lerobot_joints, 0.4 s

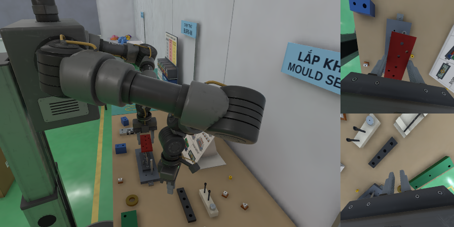R joints 81 43 -125 130 -60 -30 32, 320 -290 143, 0 0 -100, -67 -74 0, 16. L joints 77 1 -115 110 -70 -21 92, 343 40 132, 0 0 -100, 96 -27 0, 54. Torso joints 914. Base. Camera 80 -771 728, 39 80 -46, 90 -44 0
{"right_j1.pos": 80.5, "right_j2.pos": 43.0, "right_j3.pos": -124.6, "right_j4.pos": 129.5, "right_j5.pos": -60.4, "right_j6.pos": -30.4, "right_j7.pos": 32.5, "right_grip.pos": 14, "left_j1.pos": 76.5, "left_j2.pos": 1.3, "left_j3.pos": -115.3, "left_j4.pos": 109.6, "left_j5.pos": -70.1, "left_j6.pos": -21.2, "left_j7.pos": 91.7, "left_grip.pos": 49, "t1.pos": 913.8, "forward.pos": 0.0, "left.pos": 0.0, "turn_left.pos": 0.0}

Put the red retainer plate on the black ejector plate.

{"right_j1.pos": 80.5, "right_j2.pos": 43.0, "right_j3.pos": -124.6, "right_j4.pos": 129.6, "right_j5.pos": -60.3, "right_j6.pos": -30.4, "right_j7.pos": 32.4, "right_grip.pos": 14, "left_j1.pos": 72.8, "left_j2.pos": -1.8, "left_j3.pos": -116.1, "left_j4.pos": 104.7, "left_j5.pos": -69.5, "left_j6.pos": -23.0, "left_j7.pos": 94.6, "left_grip.pos": 37, "t1.pos": 913.8, "forward.pos": 0.0, "left.pos": 0.0, "turn_left.pos": 0.0}
